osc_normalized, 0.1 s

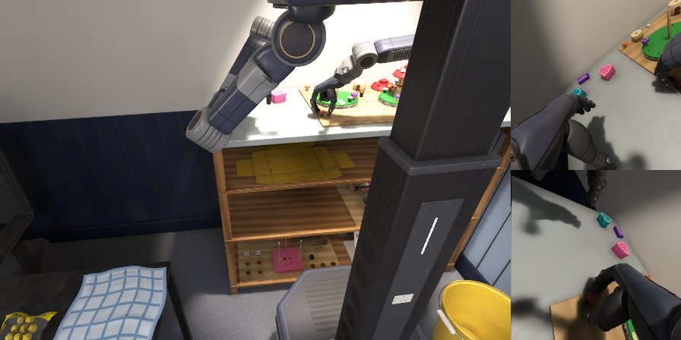R 428 24 891, 0 0 -100, 74 67 0, 33, tips 15 23 124, 24 70 125, 6 71 125, -10 40 66, -22 39 60. L 407 234 975, 0 0 -100, -100 0 0, 96, tips 15 12 123, 21 -106 124, 4 -106 125, -13 -107 122, -28 -104 102. Base. Camera -532 367 1303, 83 -8 -55, -11 -99 -3

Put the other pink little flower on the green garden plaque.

[-0.002, 0.002, 0.001, 0.000, 0.000, 0.000, 0.48, 0.000, 0.018, 0.000, 0.000, -0.013, 0.000, 0.000, -0.016, 0.000, 0.000, 0.000, 0.000, 0.000, 0.000, 0.000, 0.000, 0.000, 0.000, 0.000, 0.000, 0.000, -1.00, 0.000, 0.000, 0.000, 0.000, 0.000, 0.000, 0.000, 0.000, 0.000, 0.000, 0.000, 0.000, 0.000, 0.000, 0.000, 0.000, 0.000, 0.000]
